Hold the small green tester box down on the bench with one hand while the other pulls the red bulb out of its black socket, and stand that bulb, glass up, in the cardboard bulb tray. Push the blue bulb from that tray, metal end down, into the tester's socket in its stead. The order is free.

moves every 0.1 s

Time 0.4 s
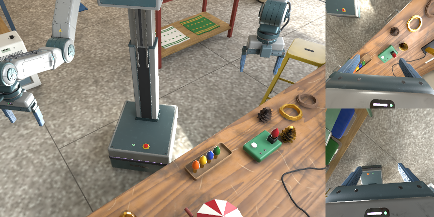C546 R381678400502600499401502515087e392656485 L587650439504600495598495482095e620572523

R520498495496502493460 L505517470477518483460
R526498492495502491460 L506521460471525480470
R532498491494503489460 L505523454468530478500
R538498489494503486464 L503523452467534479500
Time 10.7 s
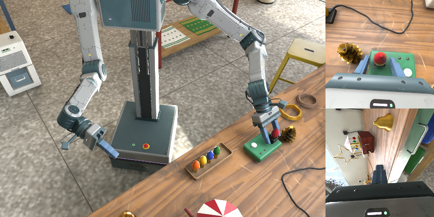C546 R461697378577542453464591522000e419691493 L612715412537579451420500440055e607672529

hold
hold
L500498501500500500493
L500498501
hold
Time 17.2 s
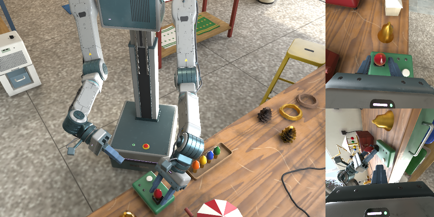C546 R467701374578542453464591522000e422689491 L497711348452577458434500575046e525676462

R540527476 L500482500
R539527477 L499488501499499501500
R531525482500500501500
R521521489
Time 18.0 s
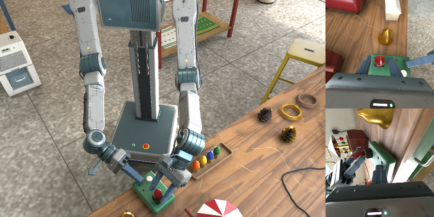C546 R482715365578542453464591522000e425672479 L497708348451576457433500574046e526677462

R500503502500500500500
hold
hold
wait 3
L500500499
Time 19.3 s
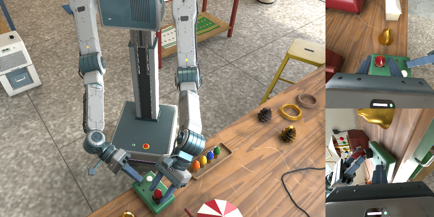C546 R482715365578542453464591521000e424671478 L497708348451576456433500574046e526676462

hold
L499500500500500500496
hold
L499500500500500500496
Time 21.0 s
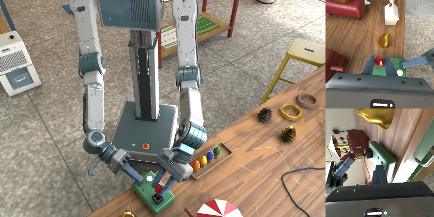C546 R482715365578542453464591521000e424671478 L498698349451576456433500574029e527675461

L533478528500502500500
L546488539
L554497546500503501500
L557500549500503501500
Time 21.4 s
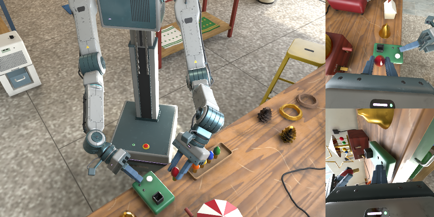C546 R482715365578542453464591521000e424671478 L513694361451575457434500576029e539683468

L557501549
L557501549501503500500
L556501549501503500500
L557501549501503500500
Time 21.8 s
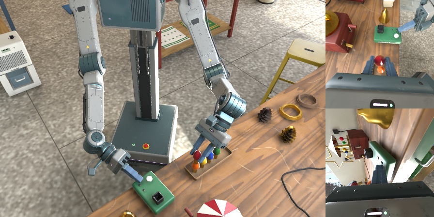C546 R482715365578542453464591521000e424671478 L532694378449576458437500577029e559689482

L557501549500503501500
L557501549500503501500
L556501548
L552501545500503500500
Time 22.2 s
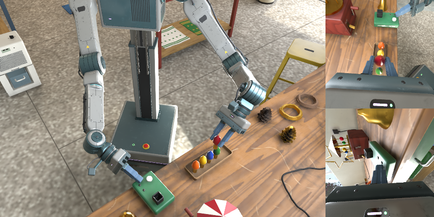C546 R482715365578542453464591521000e424671478 L551695395448575460439500579029e583685499

L541504536
L528508525
L514508513
hold
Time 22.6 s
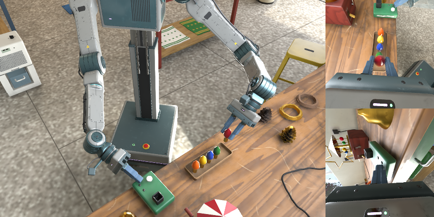C546 R482715365578542453464591521000e424671478 L560697403447575460440500580029e597678512

hold
hold
L498514499
L496528498501499500500
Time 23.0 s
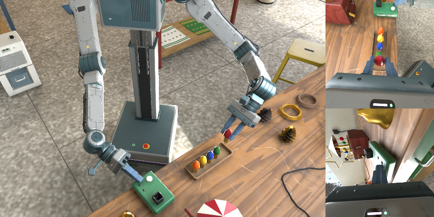C546 R482715365578542453464591521000e424671478 L560699403447575461440500580029e598678512

L495540498
L496541499
L498535500500499499500
L499527500
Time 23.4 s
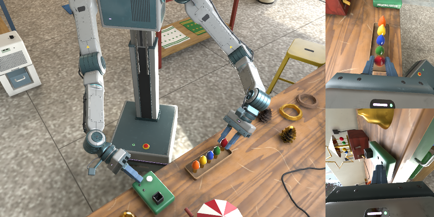C546 R482715365578542453464591521000e424671478 L559712402448575461439500580029e592684513

L500519500
L500513500500500500517
L500507500
L499503500
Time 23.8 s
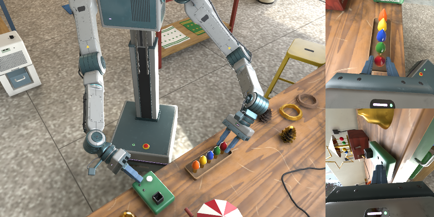C546 R482715365578542453464591521000e424671478 L559717402448576460439500580032e591687514

hold
hold
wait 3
L492492495
L485485489
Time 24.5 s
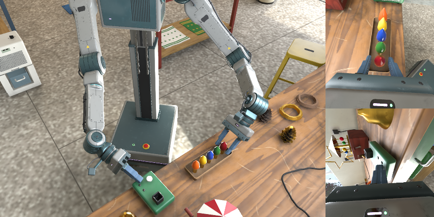C546 R482715365578542453464591521000e424671478 L559717402448576461439500579046e590687514

L477482483
L475486482
L474495482
L477504483
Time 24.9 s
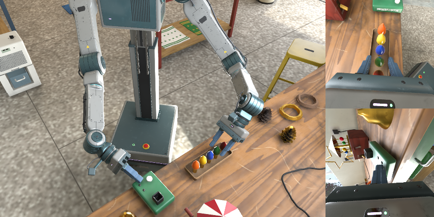C546 R482715365578542453464591521000e424671478 L551712396448576460439500579046e583690506

L479511485
L483513488
L488509492
hold
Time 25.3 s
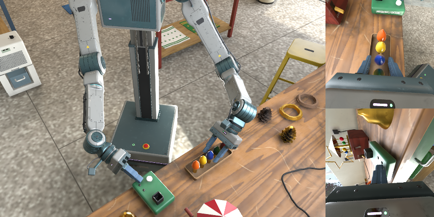C546 R482715365578542453464591521000e424671478 L545716392448576461439500580046e575693502

hold
hold
L500499500500499500496
hold
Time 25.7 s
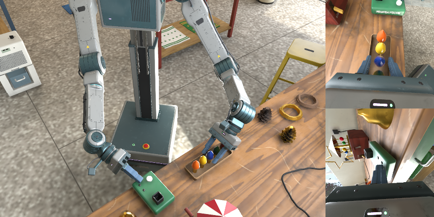C546 R482715365578542453464591521000e424671478 L545716391448575460439500579046e575694502

hold
hold
L500500500500500499496
hold
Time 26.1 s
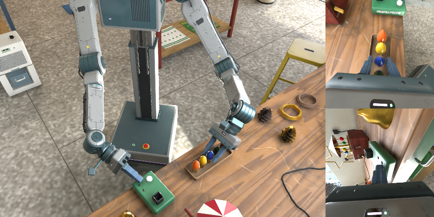C546 R482715365578542453464591521000e424671478 L545716391448576460439500579038e575694502

L499500500500501500496
L499499500
L499499500500500500496
hold
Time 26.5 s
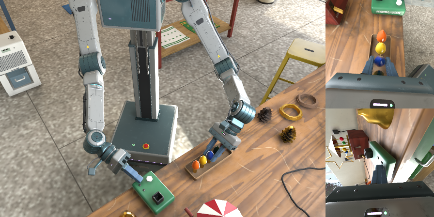C546 R482715365578542453464591521000e424671478 L545716391448576460439500579030e575694502

L500499501500500500496
L500499501500500500500
L500497500500500500496
L500485500
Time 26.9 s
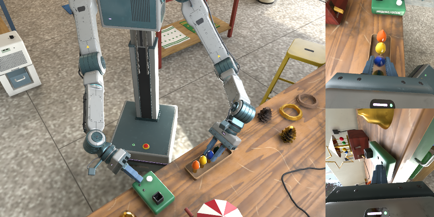C546 R482715365578542453464591521000e424671478 L545716391448576460439500579029e575694502

L499470500
L498452499
L494443495
L479450482500499500500
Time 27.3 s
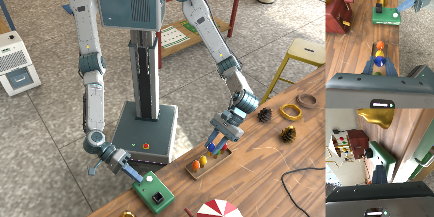C546 R482715365578542453464591521000e424671478 L544703391448576460439500579029e577690499

L464465468
L450482456500498500500
R499503502 L444492451500497500500
L442497450
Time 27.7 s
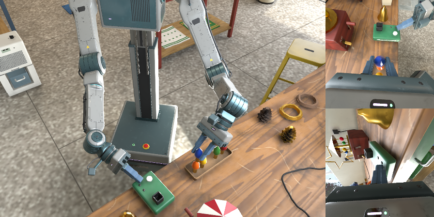C546 R482715365578542453464591521000e424671478 L531695378449576459437500578029e561689484

R500503502 L442499450499497500500
L442499450499497499500
L442500450499497499500
L444500451499497499500
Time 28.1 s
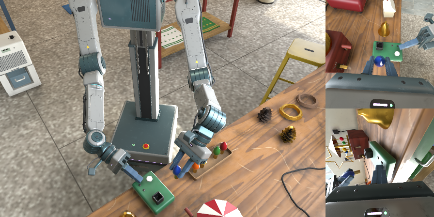C546 R482715365578542453464591521000e424671478 L509694359450576458435500576029e540684470

L448502454500497500500
L461509466
L476516480
L490516492499499499500
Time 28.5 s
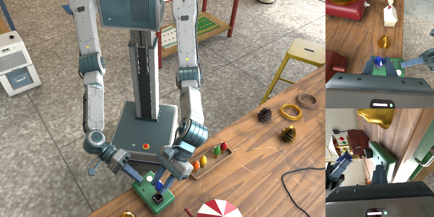C546 R482715365578542453464591521000e424671478 L497698348451576457433500575029e527674461

hold
hold
L500501500
hold
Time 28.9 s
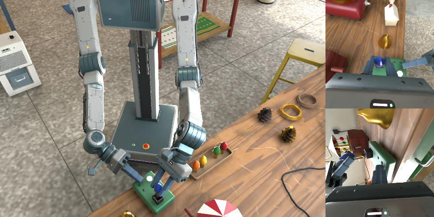C546 R482715365578542453464591521000e424671478 L497699348452576456433501574029e526675461

hold
L499505500500500501500
L498510499501500501500
L498515500
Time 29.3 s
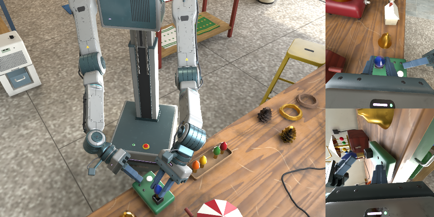C546 R482715365578542453464591521000e424671478 L496701347451576456433500574029e526675461

L498516500
L499516501
L499514500
L500512500
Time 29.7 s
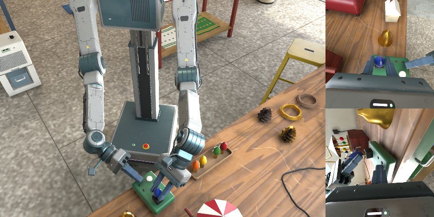C546 R482715365578542453464591521000e424671478 L496707347451576456433499574029e526676461

L500510500
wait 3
L500503500500500500525
hold
hold
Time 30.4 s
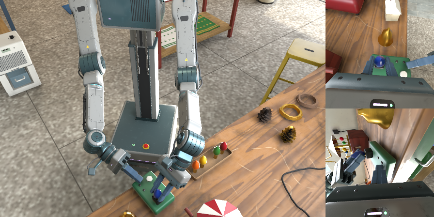C546 R482715365578542453464591521000e424671478 L496708347451575456433500574029e526676462

hold
hold
hold
hold
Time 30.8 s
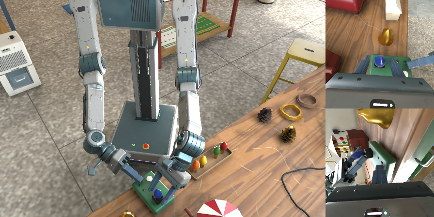C546 R482715365578542453464591521000e424671478 L496709347451575456433500574054e526676462

hold
R496496504
R489484509
R477472516 L500502501501500499500
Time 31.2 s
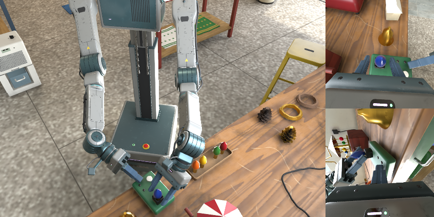C546 R481714365578543454464591522000e425674480 L496709347451575456433499574054e526676462

R462462525 L499507503501501498500
R452460532 L499511504502501497500
R448461535 L499515504502501497500
R452466531 L499513503502501497500
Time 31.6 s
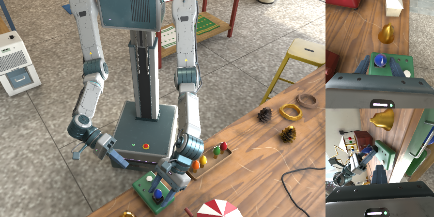C546 R467702374577543453463590522000e422688491 L496713347452577458434500575054e525675461

R460472525
R472480518
R485488511
hold
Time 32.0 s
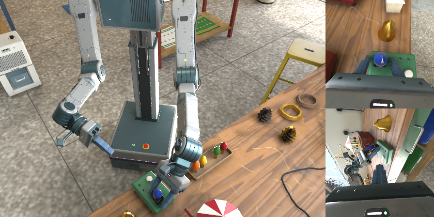C546 R456694381577543453463590522000e418693495 L496715347453579460434500575054e524675461

hold
R499499501
hold
hold
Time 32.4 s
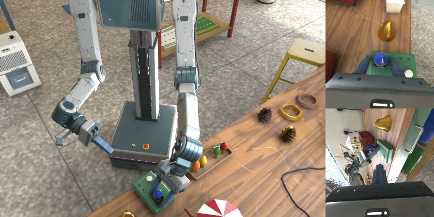C546 R456694381578543453463590522000e417693495 L496715347453579460434500575054e524675461

hold
L500497502
L500497503
hold
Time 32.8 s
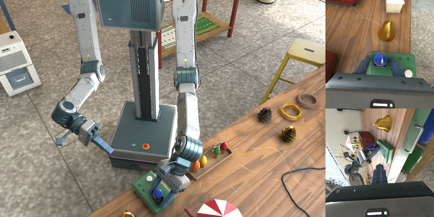C546 R456694381578543453463590522000e417693495 L496715348453579460434500575054e524675461

hold
hold
L499498501500500500493
hold
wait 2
